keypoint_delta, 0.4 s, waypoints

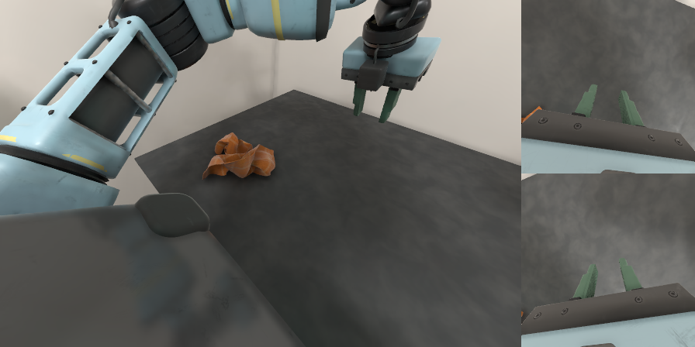R 447 163 98, 18 94 30, 72 8 -69, 40. L 221 163 331, 31 93 18, 68 -9 -73, 40. Base. Head 46 46. Camera 315, 0 72 70, 100 0 0

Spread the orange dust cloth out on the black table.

B497500512
